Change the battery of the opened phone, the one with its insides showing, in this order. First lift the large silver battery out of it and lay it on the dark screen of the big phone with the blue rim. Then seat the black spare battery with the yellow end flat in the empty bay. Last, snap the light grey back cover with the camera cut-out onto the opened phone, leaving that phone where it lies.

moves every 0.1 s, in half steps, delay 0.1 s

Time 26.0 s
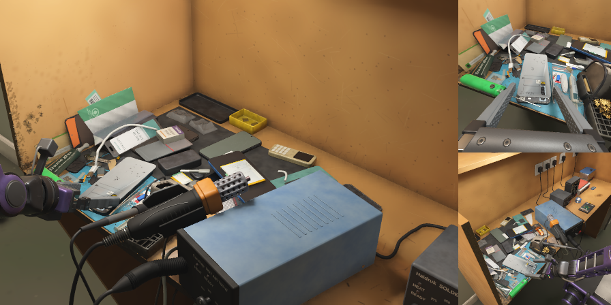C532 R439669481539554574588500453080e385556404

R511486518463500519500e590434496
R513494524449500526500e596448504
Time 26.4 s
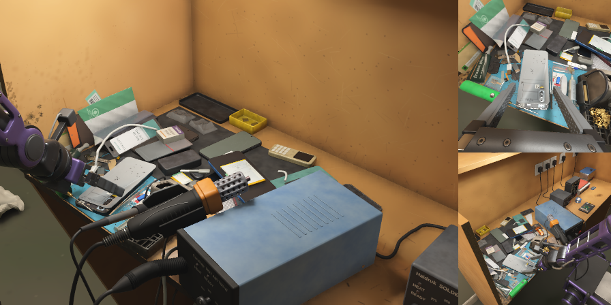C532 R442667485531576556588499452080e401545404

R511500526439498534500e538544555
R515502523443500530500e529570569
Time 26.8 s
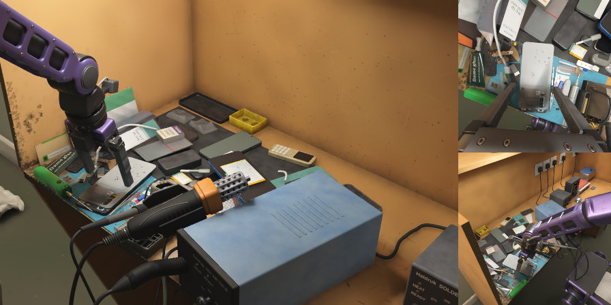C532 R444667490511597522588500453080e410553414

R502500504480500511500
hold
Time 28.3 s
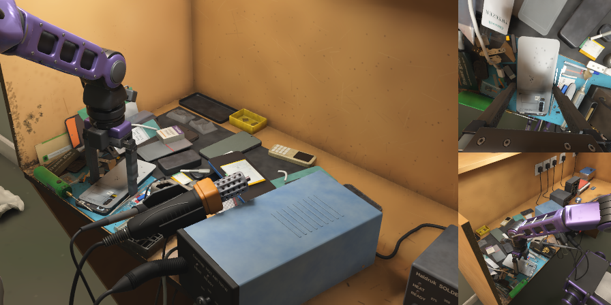C532 R445673491499600500588501453080e414564422

R500500500500500500460
R500500500500500500460
R500500500500500500460
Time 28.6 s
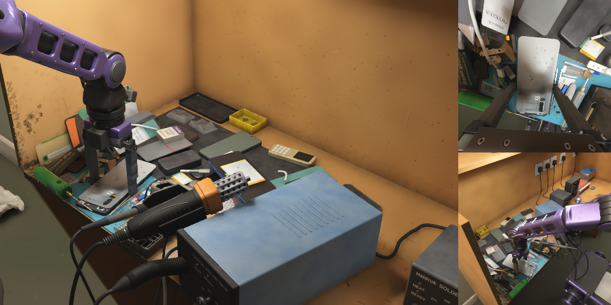C532 R445673491499600500588501453080e414564422

R500500500500500500490
R498500498500500500490
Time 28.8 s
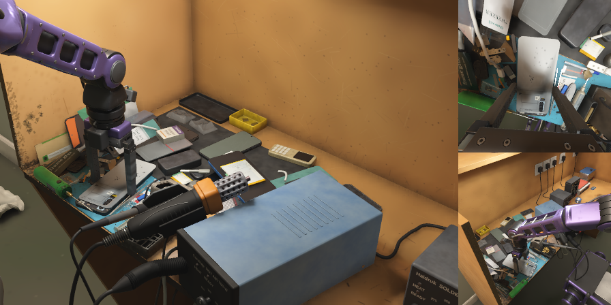C532 R445673491499600500588501453075e414564422

R496500494500500500490
R494500490
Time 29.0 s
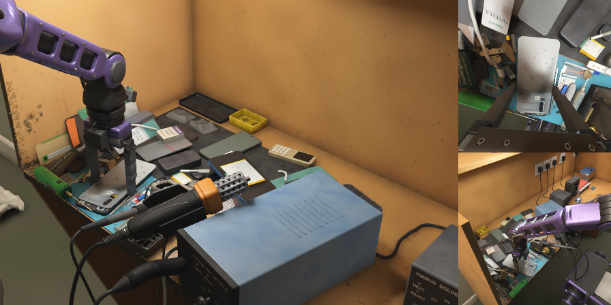C532 R445673491499600500588501453075e414564422

R494500490
R496500492
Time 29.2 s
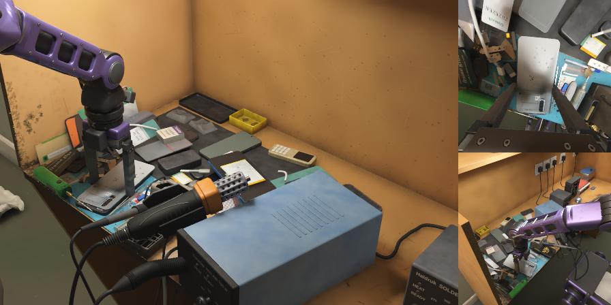C532 R444673490499600500588501453075e414563422

R498500496
hold
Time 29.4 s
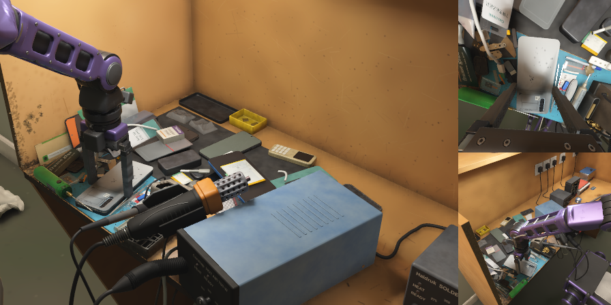C532 R444673489499600500588501453075e413563421

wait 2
R500502500
R500508500
R500512500
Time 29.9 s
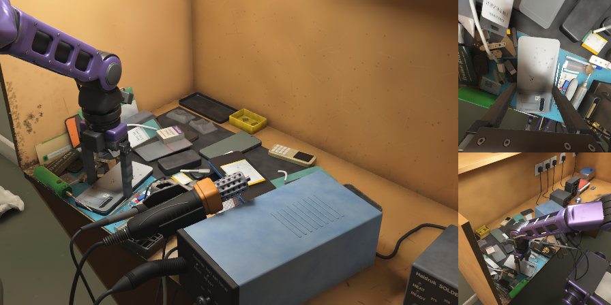C532 R444673489499600500588501453075e413563421

R500516500
R500522500
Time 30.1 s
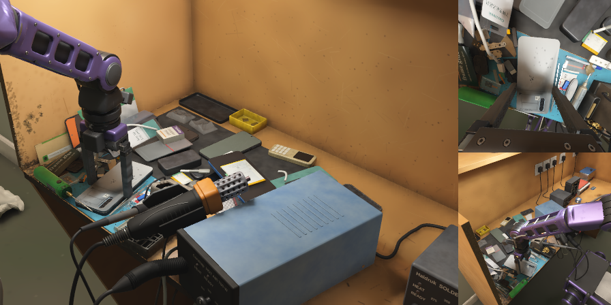C532 R444673489499600500588501453075e413563421

R500526500
R500532500
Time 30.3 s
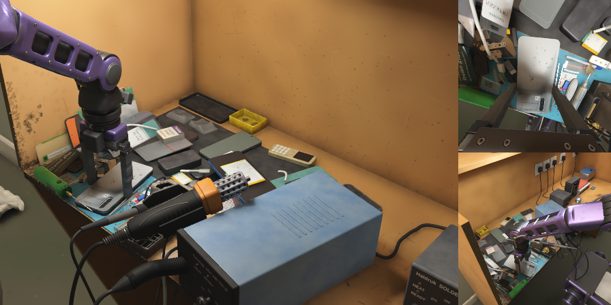C532 R444673489500600500588501453075e413563421

R500502502
R500502500
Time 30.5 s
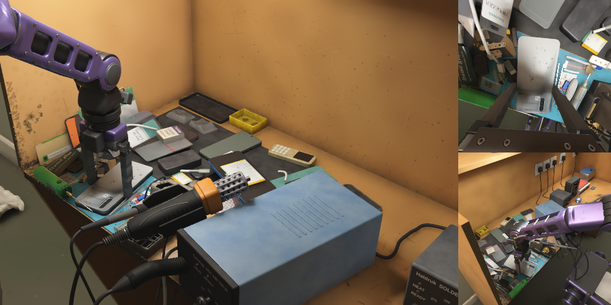C532 R444673489500600500588500453075e413563422

hold
hold
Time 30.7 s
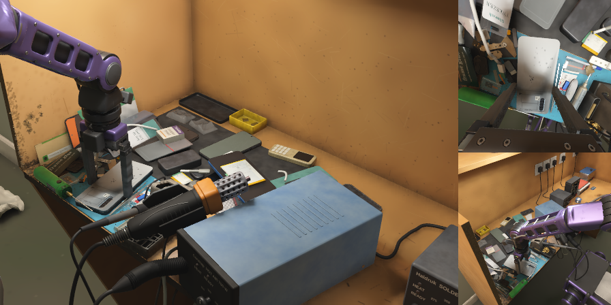C532 R444673489500600500588500453075e413563421

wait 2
R500502498500500500510
hold
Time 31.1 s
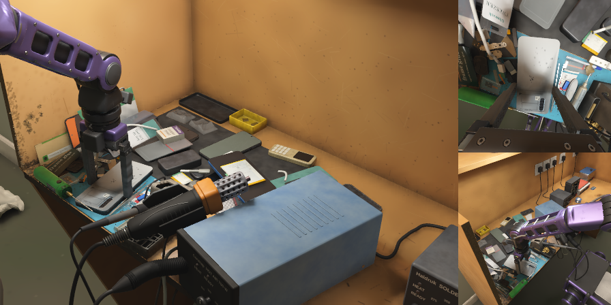C532 R444673489500600500588500453075e413563421

hold
hold
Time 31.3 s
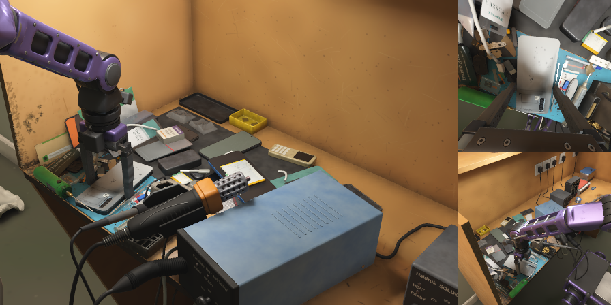C532 R444673489500600500588500453080e413563421

R500500500
R500492500
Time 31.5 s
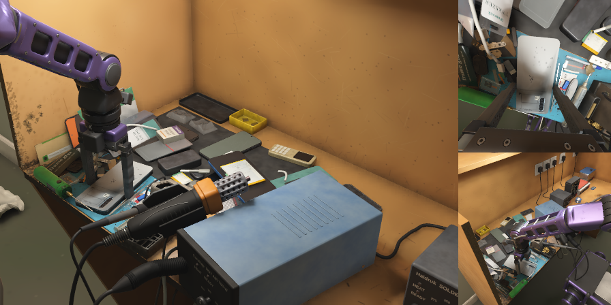C532 R444673489500600500588500453080e413563421

R500480500
R498460496
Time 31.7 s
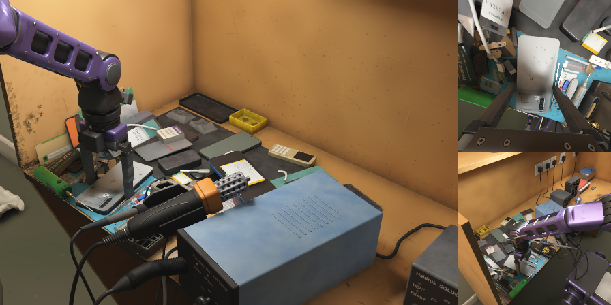C532 R444673489500600500588500453080e413562421

R496442490
R491422480
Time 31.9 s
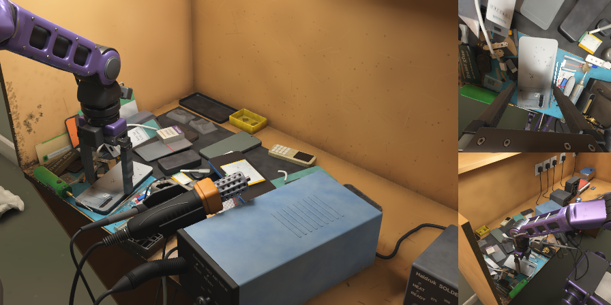C532 R443669489500600500588501453080e412560420

R487410474
R485408471
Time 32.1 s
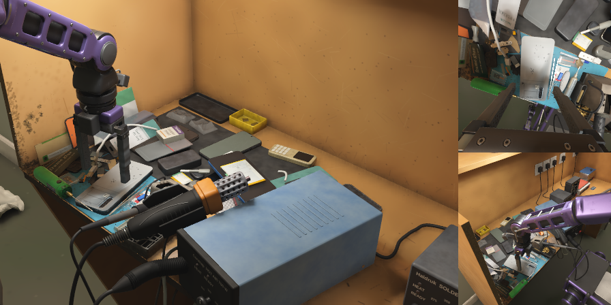C532 R443661487500600500588501453080e411555416

R485420471e476458457
R489442476e477474469
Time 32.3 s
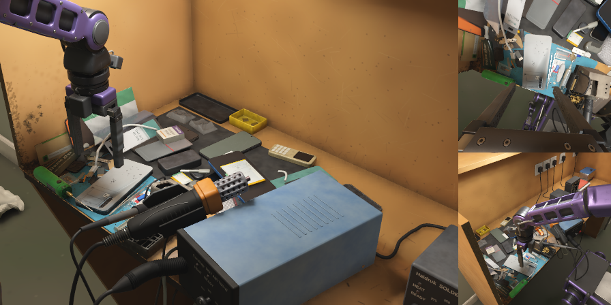C532 R441653485500600501588501453080e410548410

R491464486
R498484494
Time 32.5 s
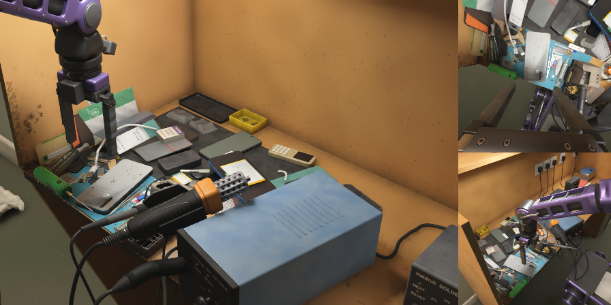C532 R439643481500600501588501453080e407545406

hold
hold
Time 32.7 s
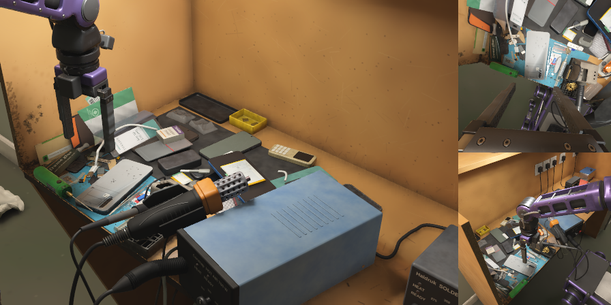C532 R439641480500600501588501453080e407544405

hold
hold
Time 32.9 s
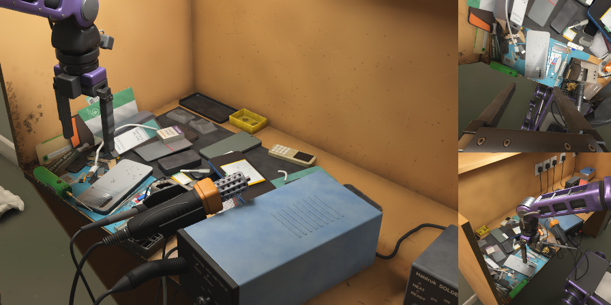C532 R439641480500600500588501453080e407544405

hold
hold
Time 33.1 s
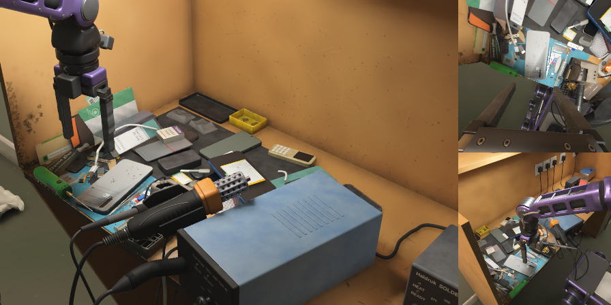C532 R439641480500600500588500453080e407544405

hold
hold
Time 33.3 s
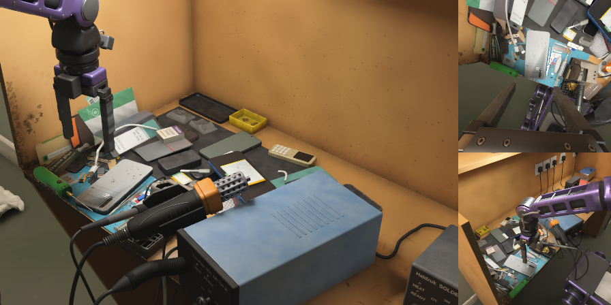C532 R439641480500600500588500453080e407544405

hold
hold
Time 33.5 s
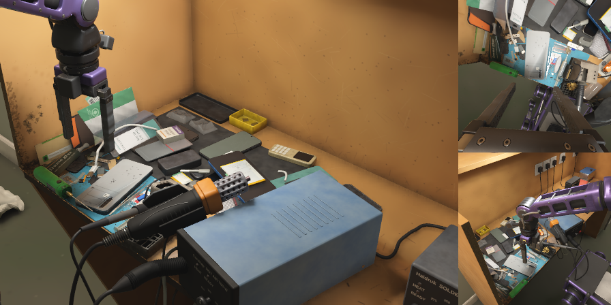C532 R439641480500600500588500453080e407544405

done
